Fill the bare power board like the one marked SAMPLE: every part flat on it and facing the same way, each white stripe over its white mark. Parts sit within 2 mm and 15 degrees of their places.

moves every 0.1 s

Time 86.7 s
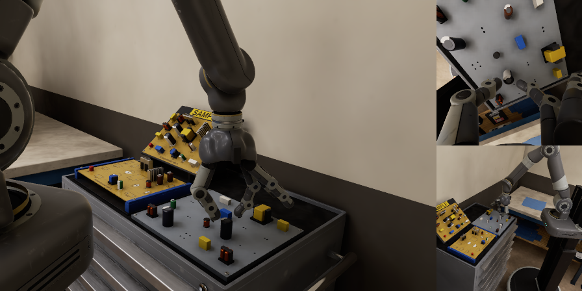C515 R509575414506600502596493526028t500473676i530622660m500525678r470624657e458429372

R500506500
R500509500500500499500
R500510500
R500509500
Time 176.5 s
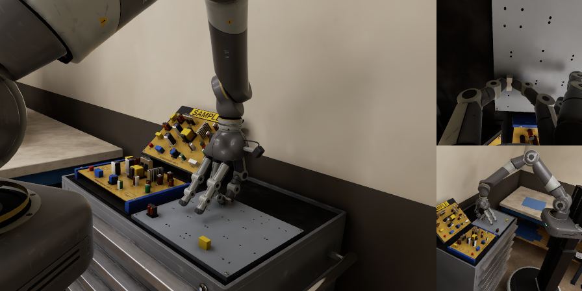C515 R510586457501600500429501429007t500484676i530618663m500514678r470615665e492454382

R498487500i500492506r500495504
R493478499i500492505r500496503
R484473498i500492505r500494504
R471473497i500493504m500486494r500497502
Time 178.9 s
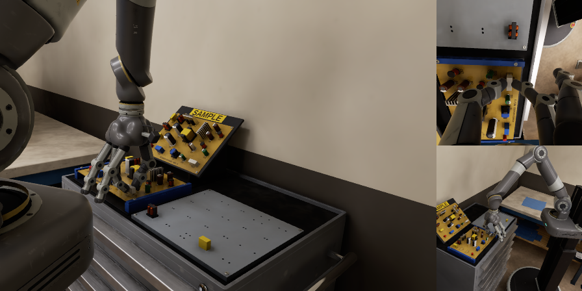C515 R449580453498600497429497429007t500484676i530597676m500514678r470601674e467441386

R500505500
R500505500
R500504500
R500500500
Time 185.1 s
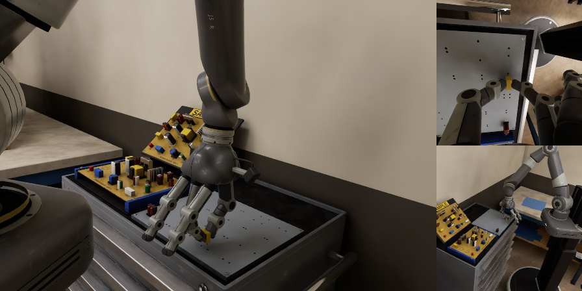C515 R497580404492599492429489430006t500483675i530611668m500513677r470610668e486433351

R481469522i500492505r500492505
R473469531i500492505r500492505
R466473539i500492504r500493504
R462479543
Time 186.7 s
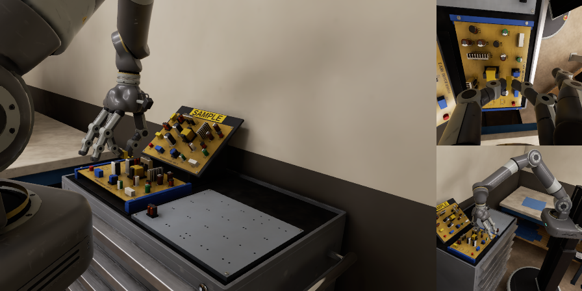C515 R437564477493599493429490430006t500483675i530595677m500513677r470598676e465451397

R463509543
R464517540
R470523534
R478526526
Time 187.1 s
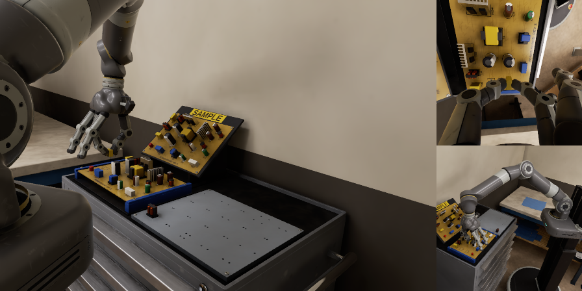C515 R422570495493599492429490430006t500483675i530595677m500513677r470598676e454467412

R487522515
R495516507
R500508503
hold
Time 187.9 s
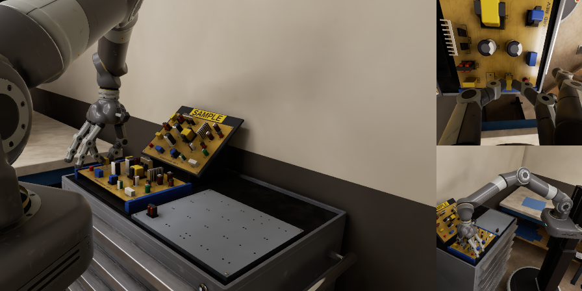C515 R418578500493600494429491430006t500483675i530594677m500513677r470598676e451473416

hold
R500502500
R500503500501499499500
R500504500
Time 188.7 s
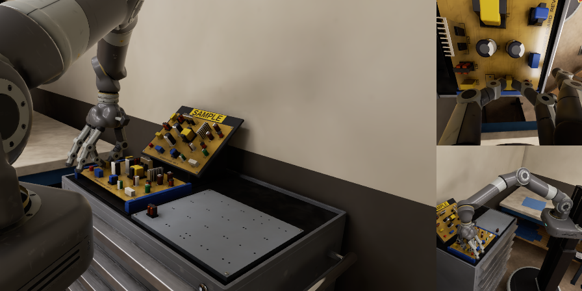C515 R418581500494600495430492429006t500483675i530594677m500513677r470598676e451474417

R500504500
R500503500
R500500500
hold
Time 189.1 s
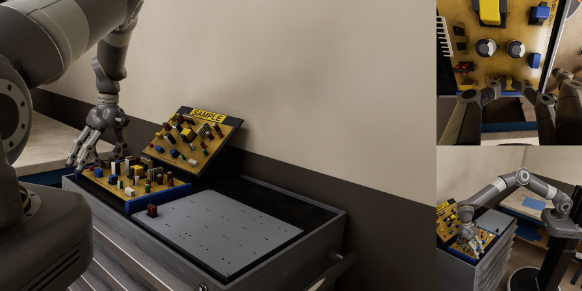C515 R418581500494600495430492429006t500483675i530594677m500513677r470598676e451474417

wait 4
Rt500508497m500487495
Rt500503499m500495499
Rt500499500m500501500
Rt500498500m500502500
Rt500497500m500503500
Rt500497500
hold
Rt500497500
R501499500
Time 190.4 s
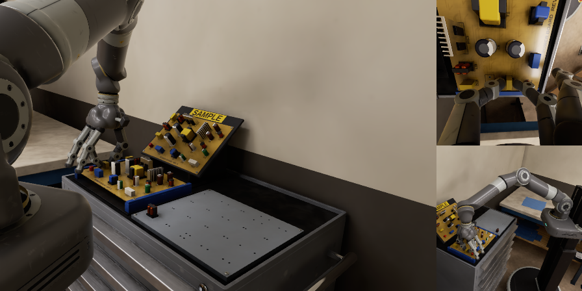C515 R418581500494600495430492429013t500480675i530594677m500517678r470598676e451474417

R501493500
R501486498499502500500t500499500i500509496m500502499r500508496
R505478492500506500500t500501500i500517491m500502500r500516491
R512474485500510500500t500501500i500517490m500502500r500520487
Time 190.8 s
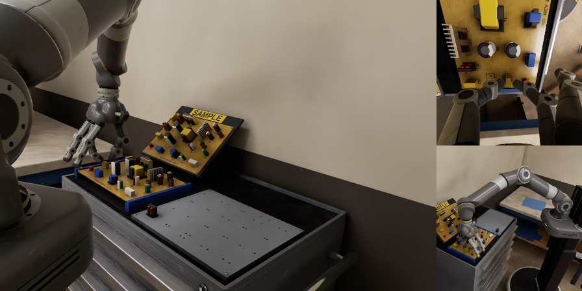C515 R419576498494600495427492432016t500478675i530602673m500518678r470605672e451470414

R522476473500518500500i500515490r500515489
R530484463500526500500i500513490r500509492
R536491455499531500500i500512491r500509492
R538497451499534500500r500508493
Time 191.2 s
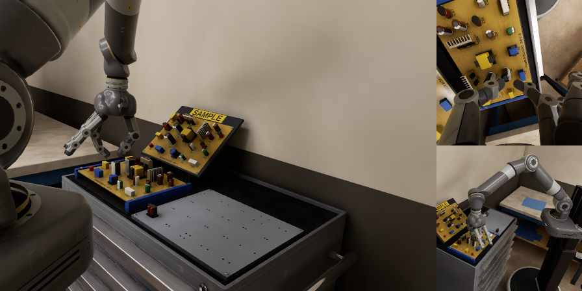C515 R431568483493600498407493463016t500479675i530620661m500519678r470617664e459452401

R539500451499535500500t500499500
R539500451499535500500i500502498
R539499450499535500500r500503497
R538500450499534500500r500503497
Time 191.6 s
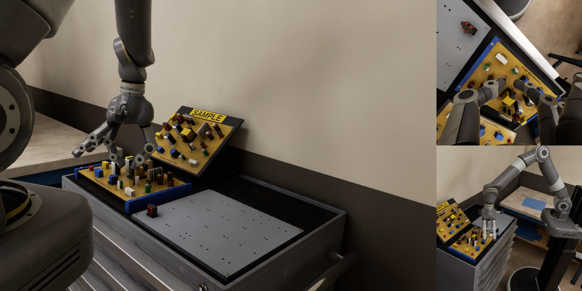C515 R447568460493600502402493516017t500478675i530624657m500519678r470620661e462437383

R538502451499533500500
R537506454499532500500r500503497
R531515461499528500500
R524522469499522500500r500506494
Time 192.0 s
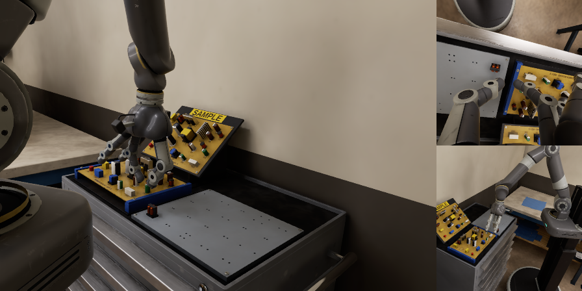C515 R462571440494600505421492561017t500478675i530625657m500519678r470618663e462429370

R515521481499513500500
R508517491499506500500
R502509497
R500502500500500499500
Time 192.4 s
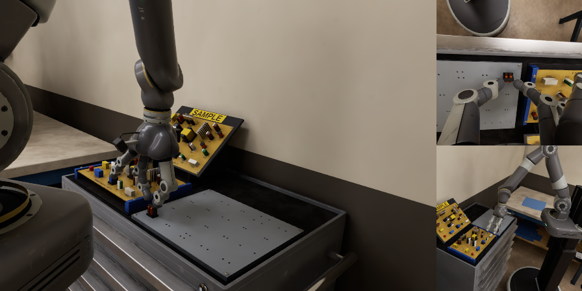C515 R466579434494600505430493571017t500478675i530625657m500519678r470619662e464431372

R500500500
hold
R500500500t500496500m500505500
Rt500493500m500508500
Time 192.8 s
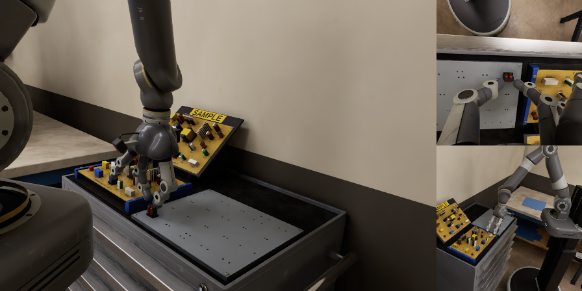C515 R466579434495600505429493571019t500478675i530625657m500519678r470619662e464431372

hold
hold
hold
Rm500501500
hold
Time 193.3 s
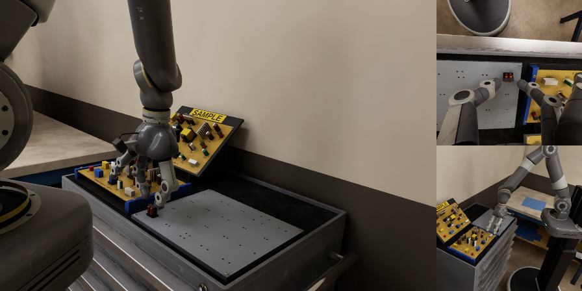C515 R466579434495600505429493570032t500471675i530625657m500527678r470619662e464431372

R500503500
R500506500
R500509499
R500510499
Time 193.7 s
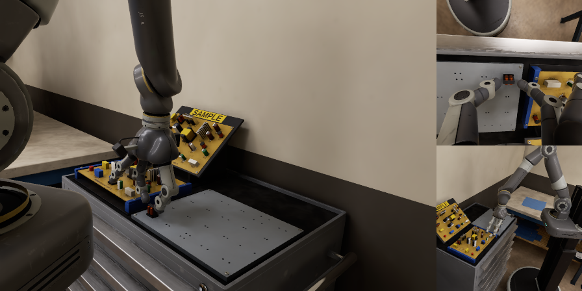C515 R466582434495600505429493571032t500471675i530625657m500527678r470619662e464432373

R500509500
R500507500
hold
hold
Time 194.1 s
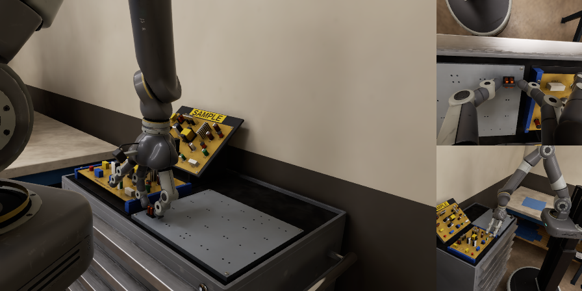C515 R466584434495600505429493570032t500471675i530625657m500527678r470619662e465433376

hold
hold
Rt500503500m500496500
Rt500504500m500495500
hold
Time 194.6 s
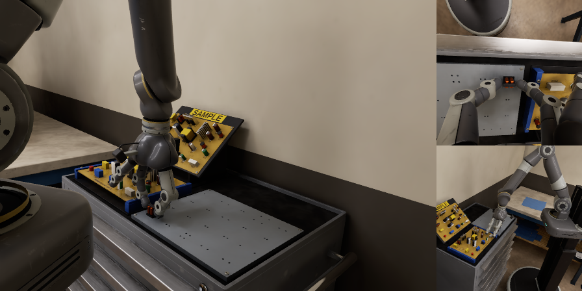C515 R466584434495600505429493570028t500473675i530625657m500524678r470619662e465433375

Rt500504500m500495500
Rt500504500m500495500
Rt500499500m500499500
Rt500504499i500497503m500492497r500504496
Rt500509497i500493506m500485494r500501500
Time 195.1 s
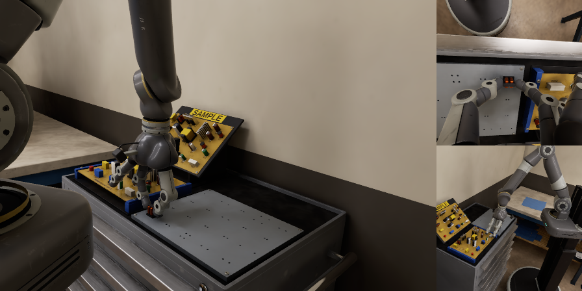C515 R466584434495600505429493570023t500475676i530624657m500521678r470619662e465433375

Rt500512496i500493506m500482493r500496503
R500495500i500492506r500494505
R499488501t500513496i500492506m500482494r500492506
R497479506i500492506r500492505
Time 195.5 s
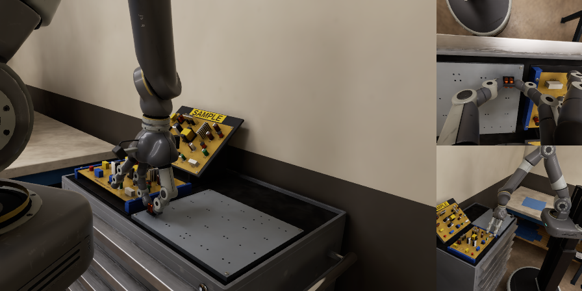C515 R466582434495600505429493571020t500476675i530615665m500520677r470613666e464432374

R493473512i500492505r500494504
R486471523t500512496i500492505m500482493r500494503
R479473533i500492505r500493504
R474479542i500492505
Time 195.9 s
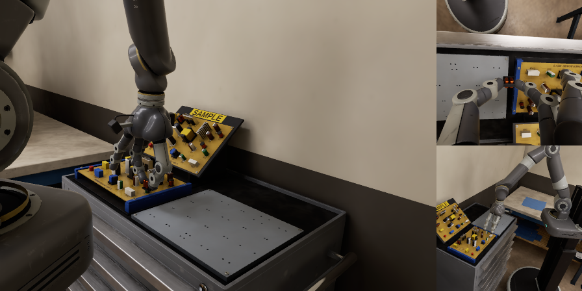C515 R461569444495600505429493571020t500477675i530605671m500520678r470605672e460430372

R471487548i500493504r500494503
R470494550
R470498549r500496502
R471500548i500498501r500496502
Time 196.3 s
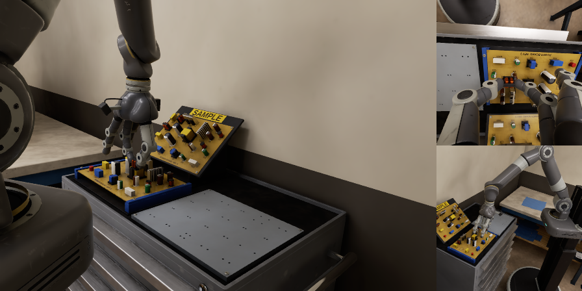C515 R448566466495600504429494571020t500477675i530599675m500520678r470599675e456437385

R471500548
R470500549
R470501549
R471504548
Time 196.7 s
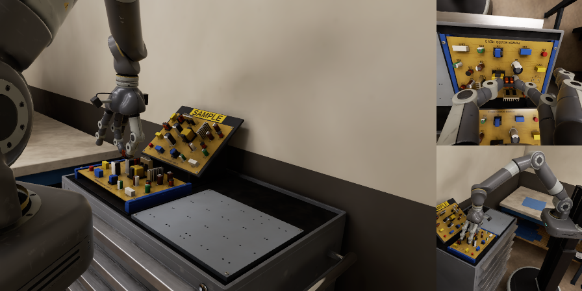C515 R436566488495600504429494571020t500477675i530598675m500520678r470596676e451449400

R473509545
R478516537
R484521527
R491519516501500500500
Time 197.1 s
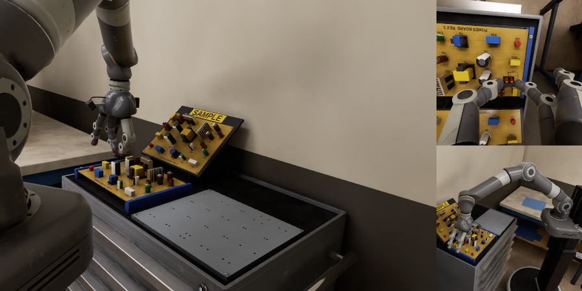C515 R427572505495600503429494571020t500477675i530598675m500520678r470596676e445464412

R496515508
R499508503
hold
hold
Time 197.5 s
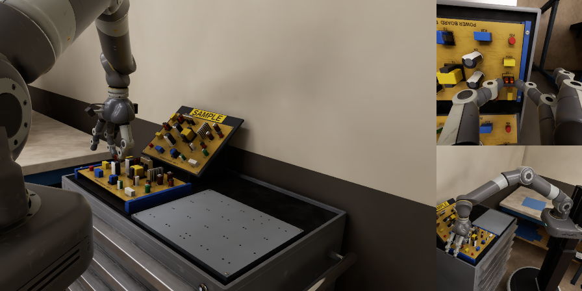C515 R425576507495600504429494571020t500477675i530598676m500520678r470596676e444468415

hold
hold
R501502500501500500500
R501503500
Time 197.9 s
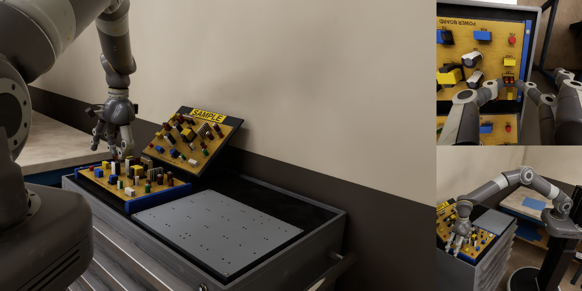C515 R426577507495600505429493571020t500477675i530598676m500520678r470596676e444468414

R500504499
R500505500
R500505500
R500504500
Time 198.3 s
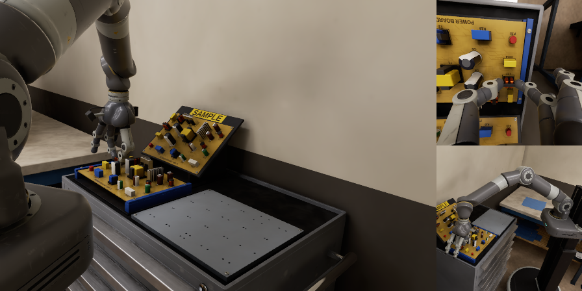C515 R426579507495600505429493570020t500477675i530598676m500520678r470596676e444469415

R500504499
R500504500
R500502500
hold
R500500500
